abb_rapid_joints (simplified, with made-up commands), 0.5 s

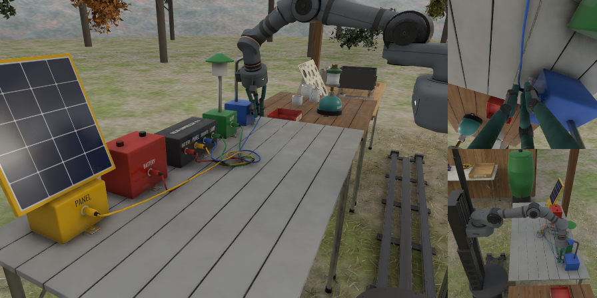R joints 30 -20 69 58 -42 62 18, 673 -263 850, -1 -34 -94, 50 81 -30, 15. Torso joints 790. Base. Camera 222 951 1195, 42 -83 -36, -89 -45 0
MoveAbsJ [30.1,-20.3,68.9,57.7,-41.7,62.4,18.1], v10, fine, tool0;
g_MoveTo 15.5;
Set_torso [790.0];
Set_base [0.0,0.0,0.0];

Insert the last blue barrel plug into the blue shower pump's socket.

MoveAbsJ [28.5,-18.4,70.8,53.4,-41.8,64.1,16.0], v40, fine, tool0;
g_MoveTo 0.3;
Set_base [0.0,-0.1,0.0];
